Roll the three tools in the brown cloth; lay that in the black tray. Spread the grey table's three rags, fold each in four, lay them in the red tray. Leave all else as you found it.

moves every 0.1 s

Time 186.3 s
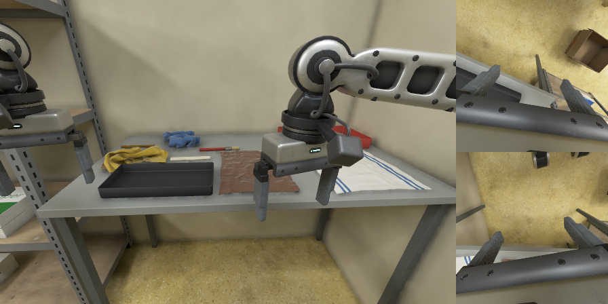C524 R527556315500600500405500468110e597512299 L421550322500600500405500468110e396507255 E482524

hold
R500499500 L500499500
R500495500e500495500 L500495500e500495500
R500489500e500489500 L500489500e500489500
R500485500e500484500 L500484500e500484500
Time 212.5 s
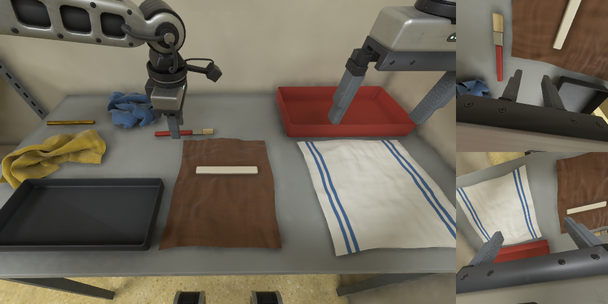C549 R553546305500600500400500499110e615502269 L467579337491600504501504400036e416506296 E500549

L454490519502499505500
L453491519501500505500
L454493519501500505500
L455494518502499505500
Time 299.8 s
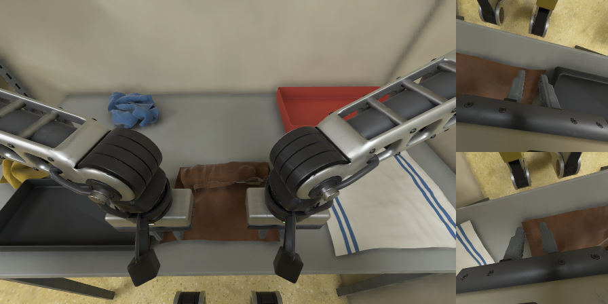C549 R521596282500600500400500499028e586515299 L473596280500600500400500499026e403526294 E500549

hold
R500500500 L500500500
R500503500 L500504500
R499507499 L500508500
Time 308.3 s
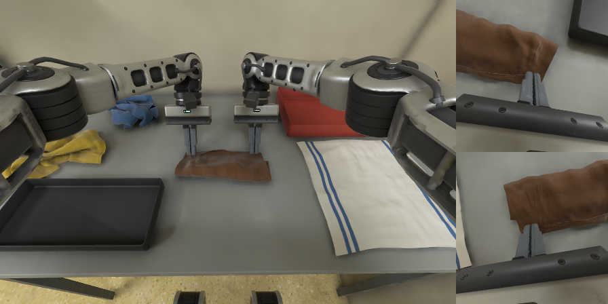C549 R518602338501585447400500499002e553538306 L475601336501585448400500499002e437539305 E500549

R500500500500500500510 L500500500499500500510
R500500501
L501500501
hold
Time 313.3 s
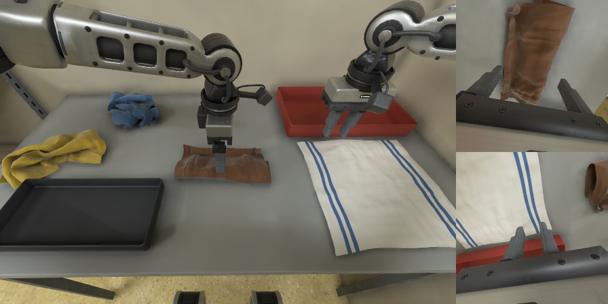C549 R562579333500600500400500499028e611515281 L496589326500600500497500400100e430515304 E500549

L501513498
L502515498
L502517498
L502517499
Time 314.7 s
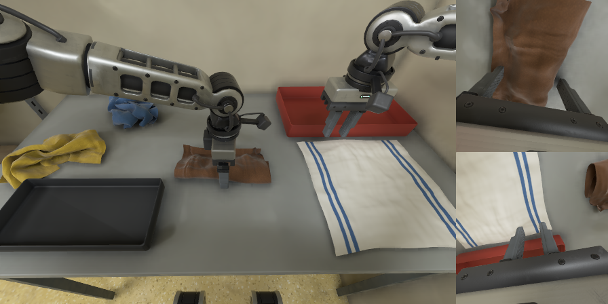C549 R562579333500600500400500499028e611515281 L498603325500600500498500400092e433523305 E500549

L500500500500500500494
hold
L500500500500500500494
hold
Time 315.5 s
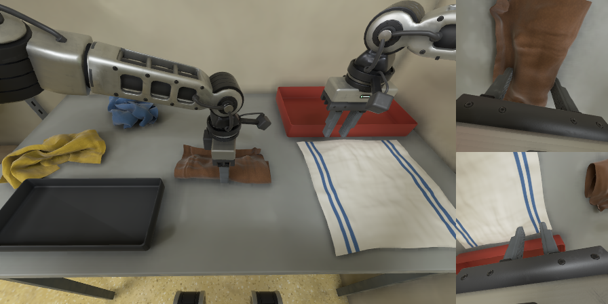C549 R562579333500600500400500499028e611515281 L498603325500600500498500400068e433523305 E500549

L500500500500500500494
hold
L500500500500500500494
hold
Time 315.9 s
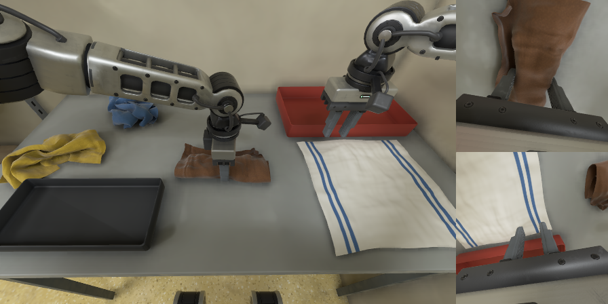C549 R562579333500600500400500499028e611515281 L498603325500600500498500400056e433523305 E500549

L500500500500500500494
hold
hold
hold
L500497499499500500494
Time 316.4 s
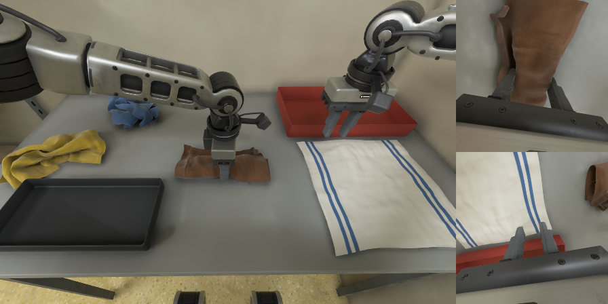C549 R562579333500600500400500499028e611515281 L498603325500600500498500400055e433523305 E500549

L500492499
L500488500498500500500
L500486499
L500487499497500500494
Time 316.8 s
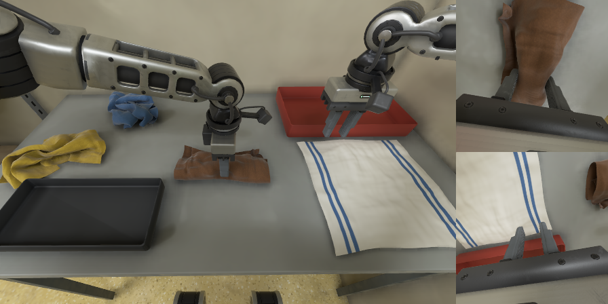C549 R562579333500600500400500499028e611515281 L498599324500600498498498400049e432521305 E500549

L501487499496500500500
L500488498495500500494
L500488496494500500500
L500488493492500500494
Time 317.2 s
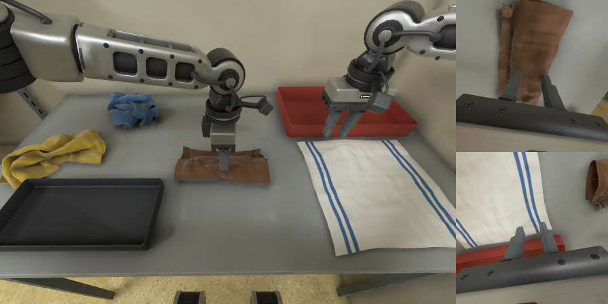C549 R562579333500600500400500499028e611515281 L498593323500600491497491400037e432520305 E500549

L500491494492500500500
L500496497496500500494
hold
L500500500500500500494
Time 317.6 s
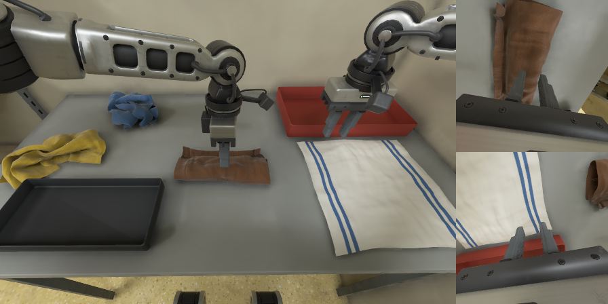C549 R562579333500600500400500499028e611515281 L498591322501599484498484401025e432520305 E500549

hold
L500500500500500500494
hold
L500500500500500500496
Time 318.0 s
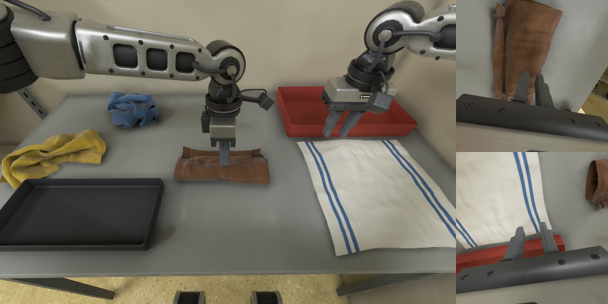C549 R562579333500600500400500499028e611515281 L498591322501599484498484401013e432520305 E500549

hold
L500500500500500500497
hold
L500500500501500500520
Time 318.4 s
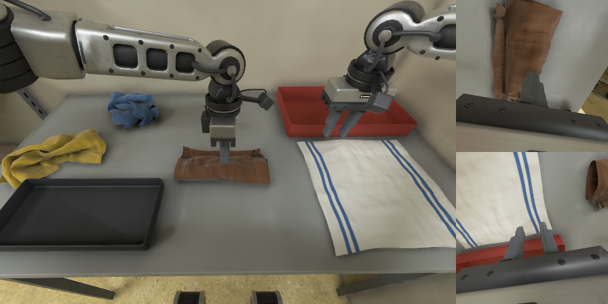C549 R562579333500600500400500499028e611515281 L498591322501599484498484401000e432520305 E500549

L500501499503500500500
L500501498505500500539
L500502498506500500500
L499502498506500500527
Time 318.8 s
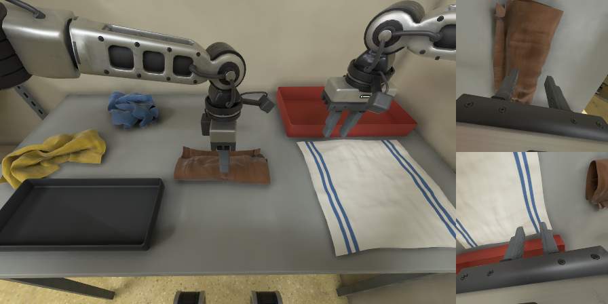C549 R562579333500600500400500499028e611515281 L498591321500600490497490401049e432519304 E500549

L499502498507500500500
L500502499506500500513
L500503499505500500500
L500505499
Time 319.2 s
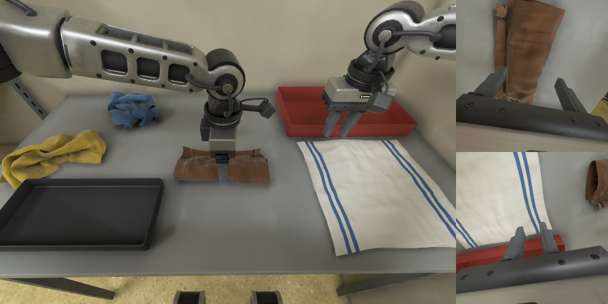C549 R562579333500600500400500499028e611515281 L498592321500600499497499400088e431517304 E500549

L500508501
L500511502500500500500
L500512502
L500512502500500500503
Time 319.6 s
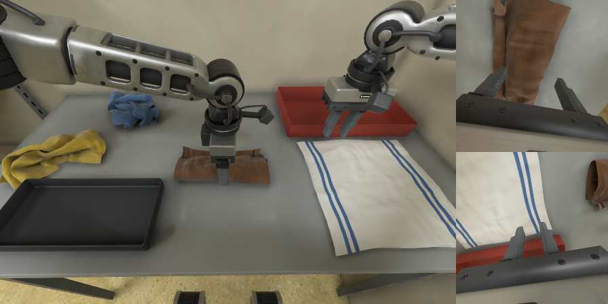C549 R562579333500600500400500499028e611515280 L498596321500600500497500400088e431519304 E500549

L500510502
L500508502
L500507502
L500507501
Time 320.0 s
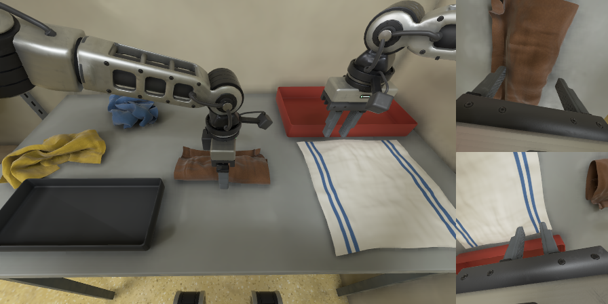C549 R562579333500600500400500499028e611515281 L498600322500600500497500400091e432522305 E500549

L500505501
L500503501
hold
L500501500
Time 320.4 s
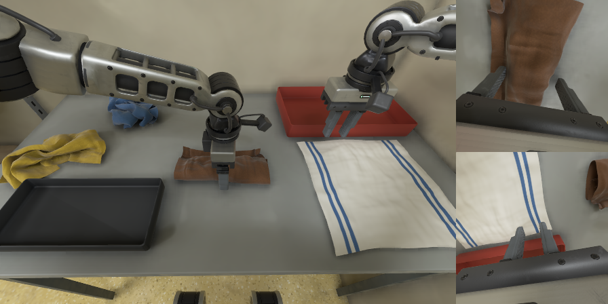C549 R562579333500600500400500499028e611515281 L498602322500600500497500400091e432523305 E500549

hold
hold
L500502500
L500504500
L500506500
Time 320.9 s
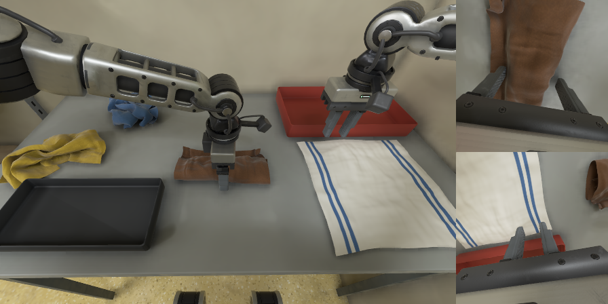C549 R562579333500600500400500499028e611515281 L498603322500600500497500400091e432523305 E500549

L500506500
hold
hold
L500501501500500500497
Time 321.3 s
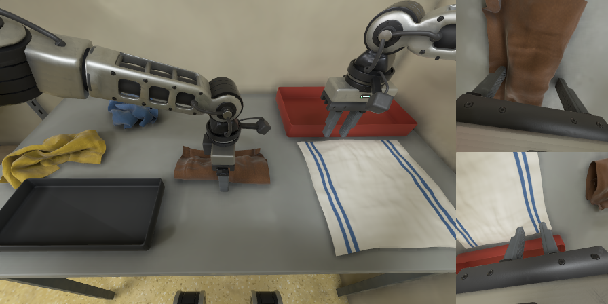C549 R562579333500600500400500499028e611515281 L498604322500600500498500400091e432524305 E500549

L500501503500500500490
L500501504
L500501504499500500493
L500501504
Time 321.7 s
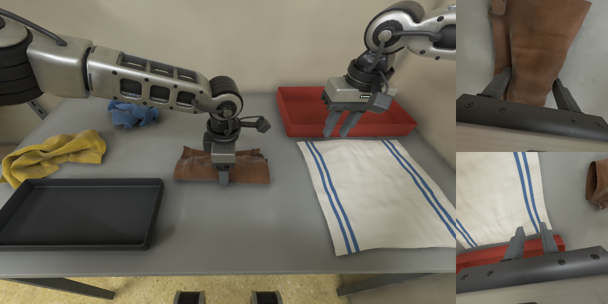C549 R562579333500600500400500499028e611515281 L498604324500600500498500400074e433524305 E500549

L500501504500500500493
L500501504
L500501504500500500492
L499501504
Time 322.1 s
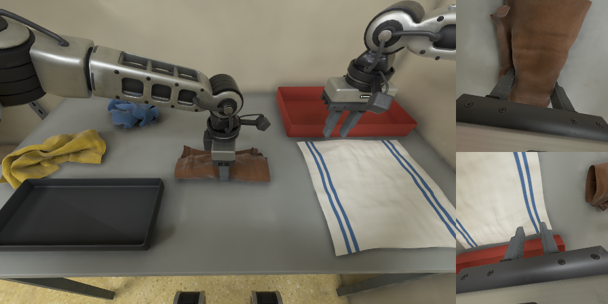C549 R562579333500600500400500499028e611515281 L498604326500600500498500400058e433524305 E500549

L499501504
hold
hold
hold
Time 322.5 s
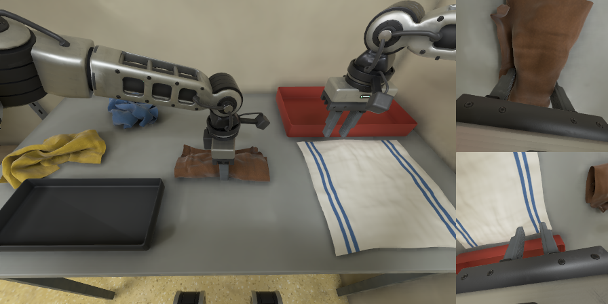C549 R562579333500600500400500499028e611515281 L498604326500600500498500400058e433525305 E500549

L500501501500500500493
hold
hold
hold
hold
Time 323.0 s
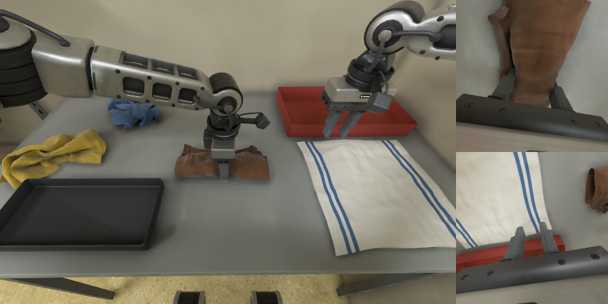C549 R562579333500600500400500499028e611515281 L498604327500600500498500400055e433525305 E500549

L500501500499500501490
hold
L499501506501500500490
hold
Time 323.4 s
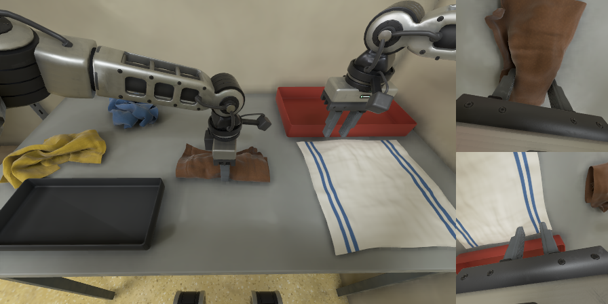C549 R562579333500600500400500499028e611515281 L498604325500600498497498400054e434525306 E500549

hold
hold
L498499509
L498496509501499500500
L498493509500499500500
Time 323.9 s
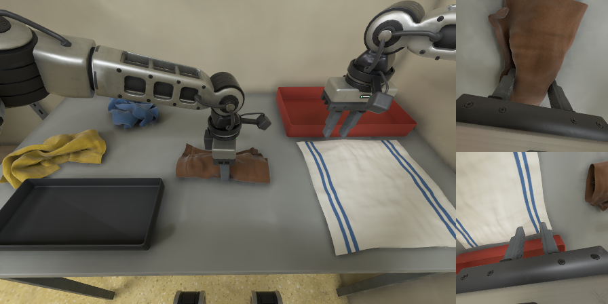C549 R562579333500600500400500499028e611515281 L498603325500600497497497400054e433525306 E500549

L499492506499499500500
L500490500497500500500
L500489499
L500490500498500500500
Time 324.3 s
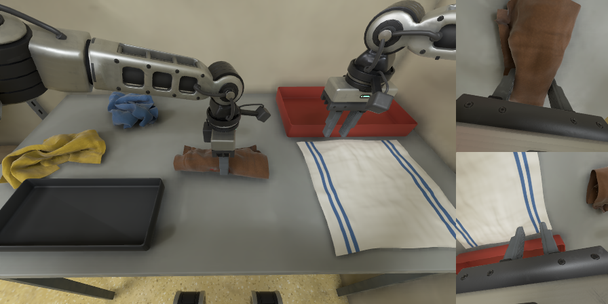C549 R562579333500600500400500499028e611515281 L498600327500600495497495400054e433523305 E500549

L501492500498500500500
L500495500498500500500
hold
hold
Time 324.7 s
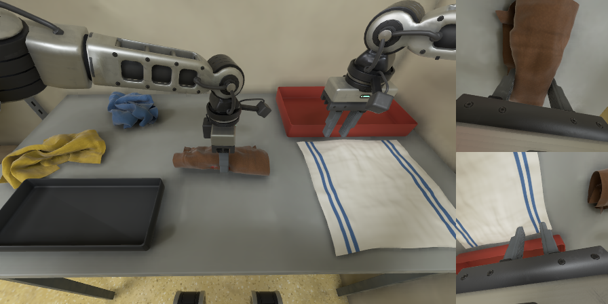C549 R562579333500600500400500499028e611515280 L498598327500600493497493400054e433523305 E500549

L500500500
hold
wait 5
L500495498499500500500
L499490496497500500500
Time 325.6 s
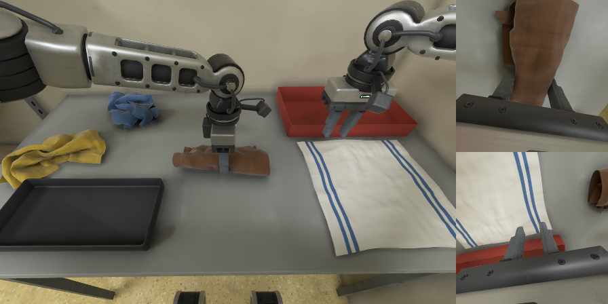C549 R562579333500600500400500499028e611515280 L498597326500600492497492400054e433523305 E500549

L499485495495500500500
L499484494494500500500
L499483494494500500500
L498484493495500500500
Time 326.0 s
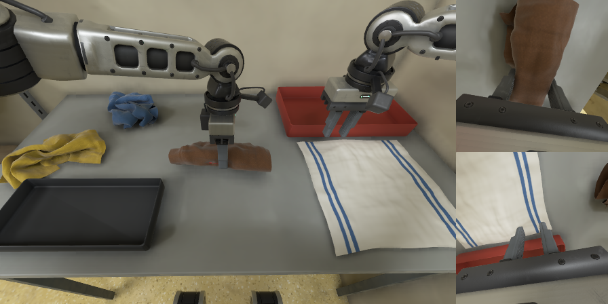C549 R562579333500600500400500499028e611515280 L497590324500599484498484401054e432521305 E500549

L499485494495500500500
L499488495496500500500
L499493498
L500497499499500500500
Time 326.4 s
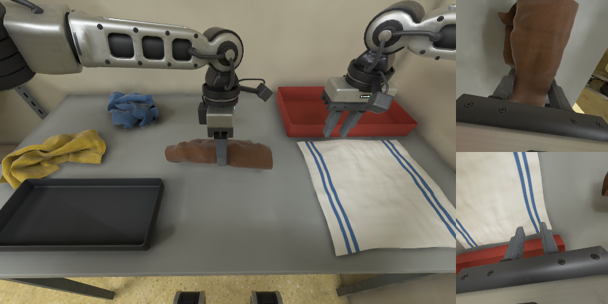C549 R562579333500600500400500499028e611515280 L497586322500598479497480402054e432519304 E500549

L500499500
hold
hold
hold
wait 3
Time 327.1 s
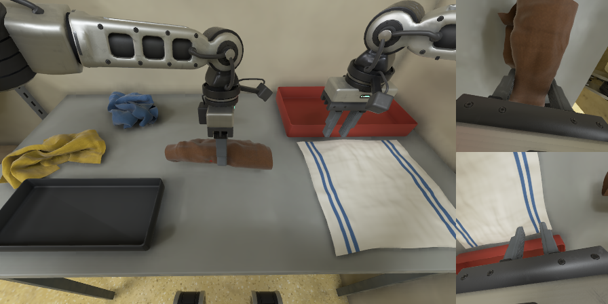C549 R562579333500600500400500499028e611515280 L497586322500598479497479402054e432520304 E500549

hold
hold
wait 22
L499499499
L495496497498500500500
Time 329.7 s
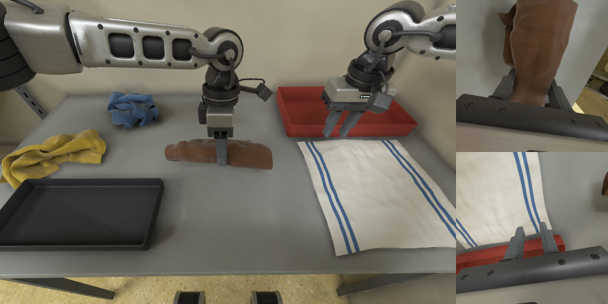C549 R562579333500600500400500499028e611515280 L497586322500598479497479402054e432520304 E500549

L489493494496500500500
L484490491495499500500e486493496
L482489489494499500500
L479489488493499500500
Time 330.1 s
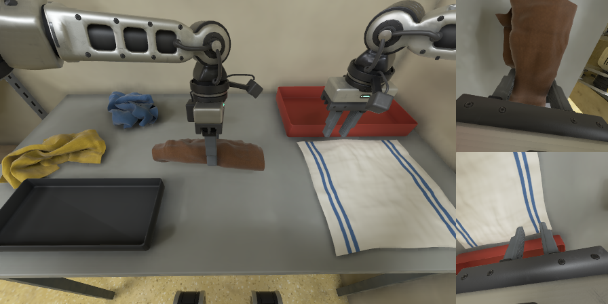C549 R562579333500600500400500499028e611515281 L491583318500596473498473404054e426517303 E500549

L478490487493500500500
L477491487493500500500
L476494487493499501500
L474497487493499501500
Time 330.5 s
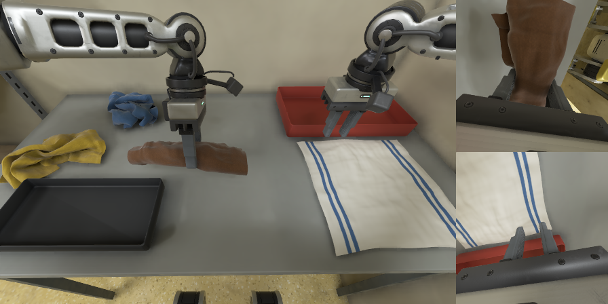C549 R562579333500600500400500499028e611515280 L481579313500593463499464407054e417517300 E500549

L472499486493499500500
L469499485493500500500
L467499485493500501500
L465500485493499501500
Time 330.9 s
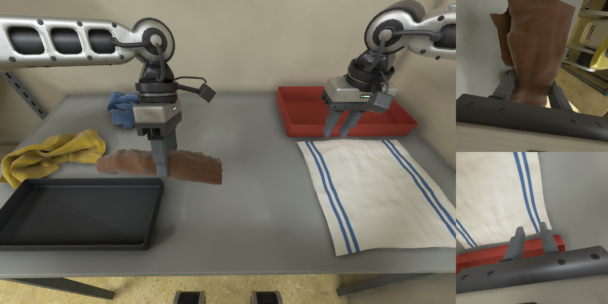C549 R562579333500600500400500499028e611515280 L468579307500589455500455411054e407519295 E500549

L463500484493499500500e473500482
L462500484493499500500
L462499484493499501500
L463499484493500501500
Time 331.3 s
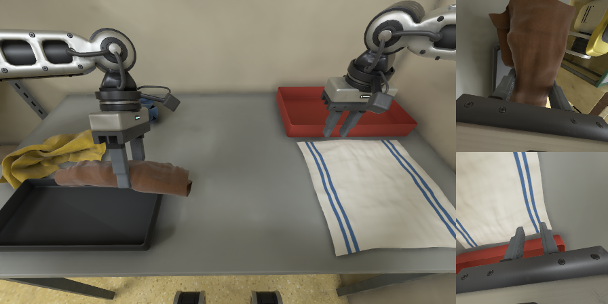C549 R562579333500600500400500499028e611515280 L452579300501584446502446416054e395520287 E500549

L465499485494500501500
L468499486494500501500
L470500486494500501500
L474500487494499500500
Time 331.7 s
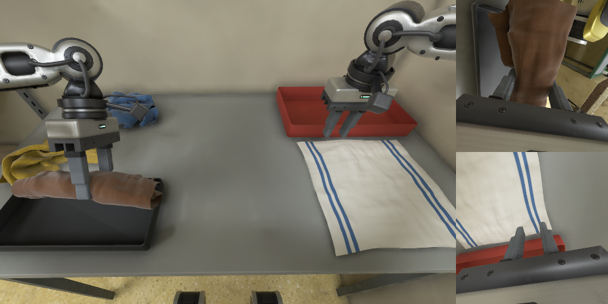C549 R562579333500600500400500499028e611515280 L438579294500579439502439421054e387522278 E500549

L479500489495500500500
L483501490496500500500
L485504490496500500500
L486508490496500500500
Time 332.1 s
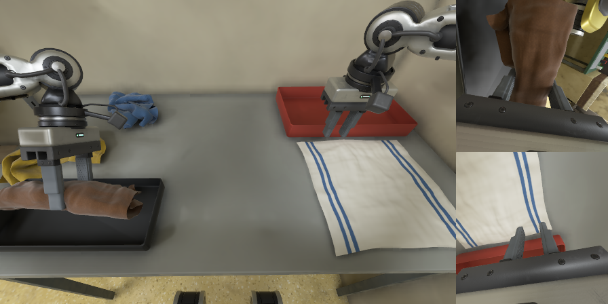C549 R562579333500600500400500499028e611515281 L430580289501575434502434425054e382524272 E500549

L488511491496500501500
L490513492496500501500
L491513493497500500500
L492512494498500500500e499502498
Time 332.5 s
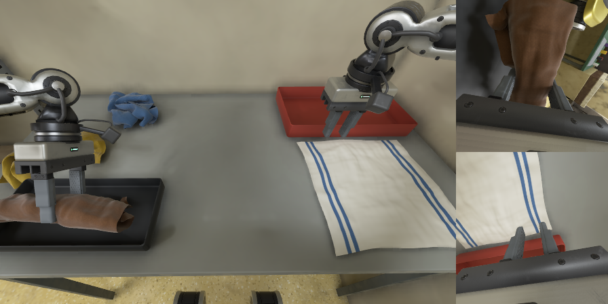C549 R562579333500600500400500499028e611515280 L426586285501572430503430428054e381527270 E500549

L494509495498500500500
L497504498
L499501499
hold
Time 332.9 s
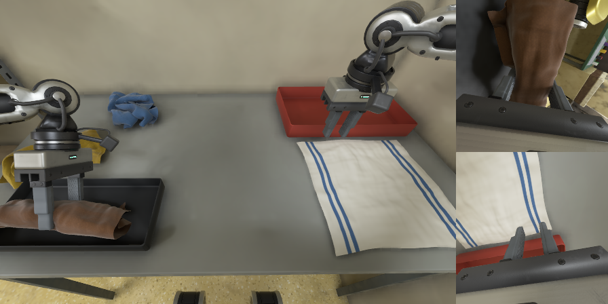C549 R562579333500600500400500499028e611515280 L424588284501571429503429429054e381527269 E500549

hold
hold
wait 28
L500502500497500500500
L500504501494500500500
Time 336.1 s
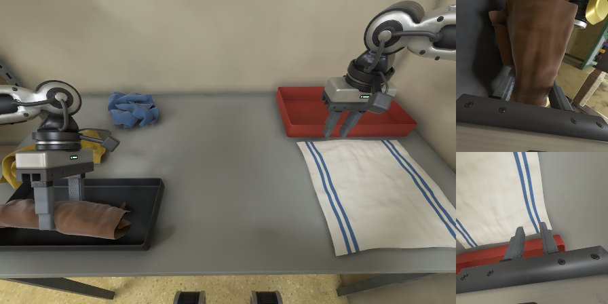C549 R562579333500600500400500499028e611515281 L424589284501569428503428431054e381527270 E500549

L500506501493500500500
L500506500494500500500
L500505501
L500505503500500500500
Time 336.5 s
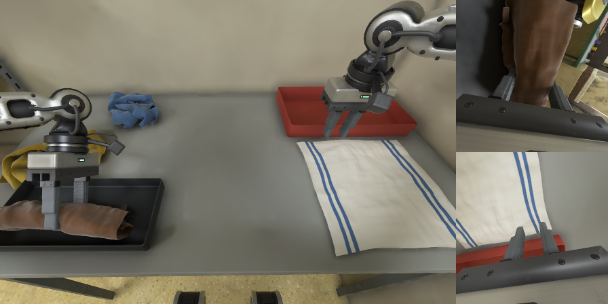C549 R562579333500600500400500499028e611515280 L424592284501564423503423436054e383529273 E500549

L500505505502500500500
L500504506503500500500
L500503507504500500500
L500504507505500500500
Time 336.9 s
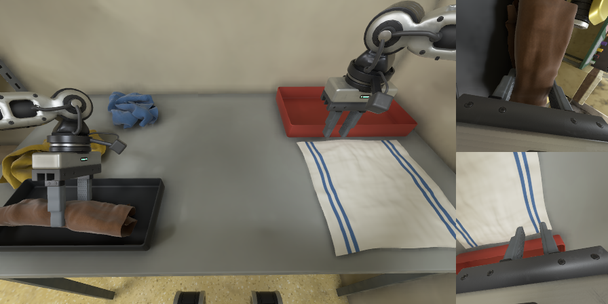C549 R562579333500600500400500499028e611515280 L424594287500568427503427432054e383529274 E500549

L500504506506500500500
L500503505506500500500
L500503505508500500500
L500503504510500500500
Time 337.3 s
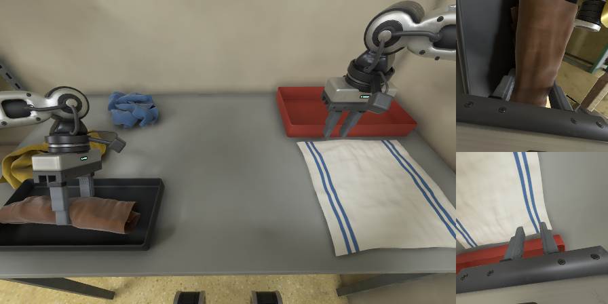C549 R562579333500600500400500499028e611515280 L424595289500576435503435424054e382529272 E500549

L500503504511500500500
L500503504511500500500
L500504505512500500500
L501504505512500500500
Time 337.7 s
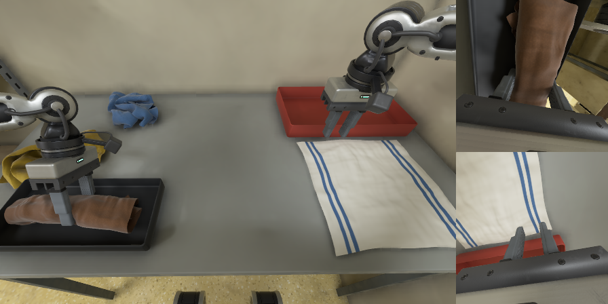C549 R562579333500600500400500499028e611515280 L424597291500586449503449414054e379528267 E500549

L501503505513500500500
L500504505513500500500
L500505504514500500500
L499505504514500500500
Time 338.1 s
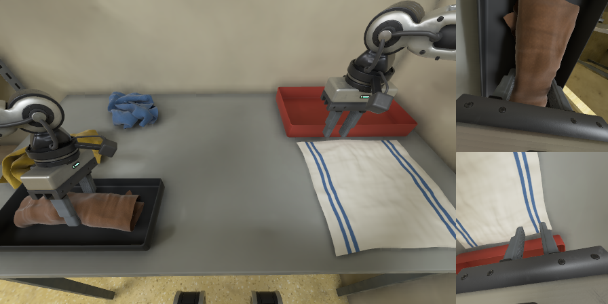C549 R562579333500600500400500499028e611515280 L424599293500595468502468405053e376528261 E500549

L499505504515499500500
L500505504515500500500
L501505504514500500500
L501504504513500500500
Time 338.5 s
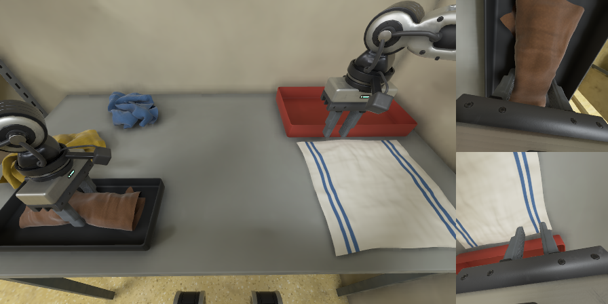C549 R562579333500600500400500499028e611515281 L424601295500599489503489401054e373529253 E500549

L500504503511500500500
L499503502508500500500
L499502501504500500500
L500501501
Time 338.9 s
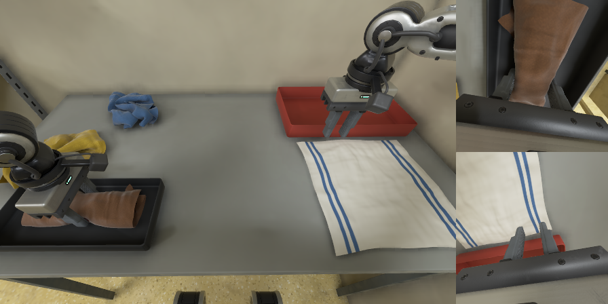C549 R562579333500600500400500499028e611515281 L424602296500600499502499400053e372530249 E500549

hold
hold
hold
L500500500
hold
L500501500
L500502500
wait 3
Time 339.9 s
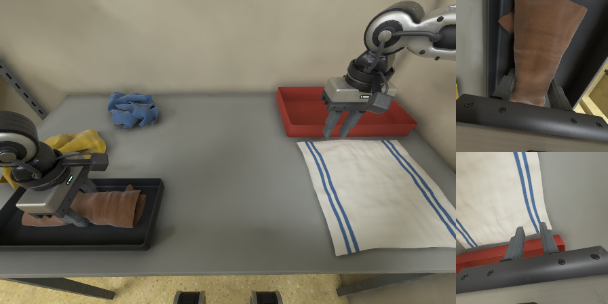C549 R562579333500600500400500499028e611515281 L424602296500600499503499400053e372530249 E500549

L500502500501500500528
hold
L499501500
hold
